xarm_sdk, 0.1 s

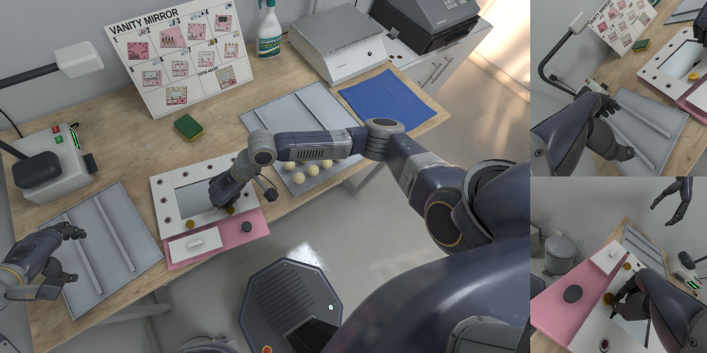R 405 73 926, 0 0 -100, 2 100 0, 0, tips 14 43 124, 16 56 126, 6 44 74, -10 40 66, -21 39 59. L 417 422 1042, 0 0 -100, -94 33 0, 74, tips 15 -2 125, 21 -91 126, 4 -91 125, -13 -92 122, -28 -94 108. Base. Camera 153 118 1611, 37 -24 -90, -49 -87 3
right.set_servo_cartesian([404.5, 72.7, 925.8, 179.7, 0.3, 178.8])
right.set_gripper_position(0)
right.move_thumb(13.8, 42.7, 124.0)
right.move_index(16.1, 55.6, 125.5)
right.move_middle(5.9, 43.6, 74.1)
right.move_ring(-10.0, 40.3, 65.6)
right.move_little(-21.2, 38.9, 59.2)
left.set_servo_cartesian([416.6, 422.0, 1042.4, -179.8, -0.2, -109.5])
left.set_gripper_position(659)
left.move_thumb(15.2, -2.0, 124.6)
left.move_index(21.2, -91.4, 125.6)
left.move_middle(4.1, -91.4, 125.3)
left.move_ring(-12.8, -91.6, 121.6)
left.move_little(-27.8, -93.7, 107.6)
base.move(0.0, 0.0, 0.0)

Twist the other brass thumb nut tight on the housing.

right.set_servo_cartesian([401.9, 72.1, 924.2, 179.8, 0.2, 173.3])
right.move_thumb(19.8, 73.7, 106.0)
right.move_index(23.1, 24.6, 106.5)
right.move_middle(5.9, 43.6, 71.3)
right.move_ring(-10.0, 40.3, 62.5)
right.move_little(-20.2, 38.9, 56.2)
left.set_servo_cartesian([416.6, 421.7, 1042.6, -179.8, -0.1, -109.5])
left.set_gripper_position(662)
left.move_thumb(15.1, -2.6, 124.5)
left.move_index(21.1, -90.7, 125.5)
left.move_middle(4.2, -90.8, 125.2)
left.move_little(-27.8, -93.8, 107.7)
base.move(0.0, -0.1, 0.0)
